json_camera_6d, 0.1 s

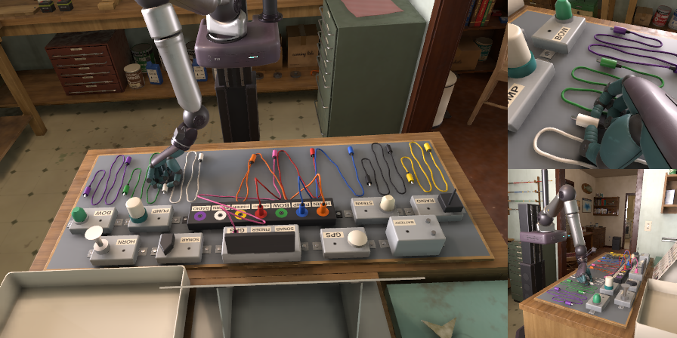R -262 61 1130, 9 98 18, -99 8 9, 1, tips 18 35 106, 19 60 107, 6 44 68, -10 40 61, -21 40 54. Base. Camera 1708, -6 -73 -68
{"arm": {"position": [-0.262, 0.061, 1.130], "rotation": [-0.071, 0.190, -0.979, -0.993, 0.077, 0.087], "gripper": 0.001, "thumb": [0.018, 0.035, 0.106], "index": [0.019, 0.060, 0.107], "middle": [0.006, 0.044, 0.068], "ring": [-0.010, 0.040, 0.061], "little": [-0.021, 0.040, 0.054]}, "base": [0.000, 0.000, 0.000]}

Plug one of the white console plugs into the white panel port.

{"arm": {"position": [-0.261, 0.062, 1.131], "rotation": [-0.074, 0.189, -0.979, -0.993, 0.079, 0.091], "gripper": 0.000, "thumb": [0.019, 0.047, 0.100], "index": [0.020, 0.048, 0.101], "middle": [0.006, 0.043, 0.066], "ring": [-0.010, 0.041, 0.059], "little": [-0.021, 0.040, 0.053]}, "base": [0.000, 0.000, 0.000]}
